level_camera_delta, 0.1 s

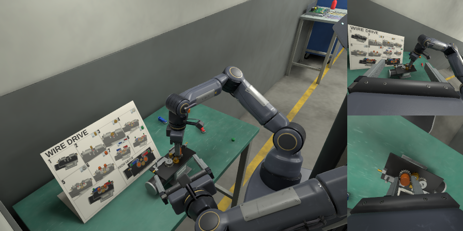R 2 722 757, 0 100 0, -15 0 -99, 33. L -1 520 463, -33 21 92, 89 -26 38, 110. Base. Camera 1664, -1 59 81, 100 2 0

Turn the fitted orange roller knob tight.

R500501499500500500467 L500500500500500500500 B500500500
